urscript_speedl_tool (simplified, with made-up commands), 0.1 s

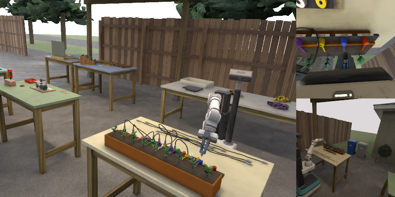R 360 654 1151, -34 77 -54, 85 0 -53, 12. Base. Camera 816, 2 29 96, 100 -6 0

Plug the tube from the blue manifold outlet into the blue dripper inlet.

speedl(in_tool([0.005, 0.002, 0.013, 0.00, 0.00, 0.00]), a=5)
rq_move(255)
set_base([0.000, 0.000, 0.00])
